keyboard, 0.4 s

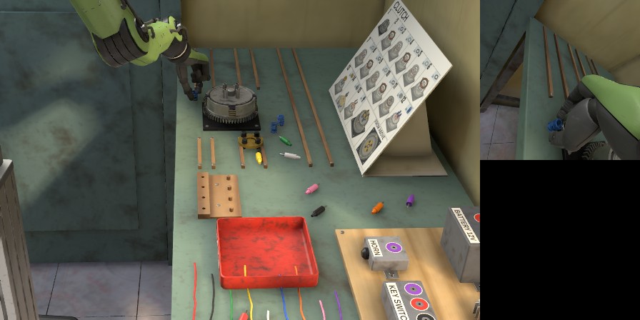R -94 791 1608, 17 98 -6, 45 -2 89, 12, tips 15 28 124, 15 66 125, 7 43 68, -10 42 60. Base. Camera 814, 2 53 85, 100 -3 0

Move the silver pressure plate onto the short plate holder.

> r10 s1 middle 0 0 1 ring 0 -2 5
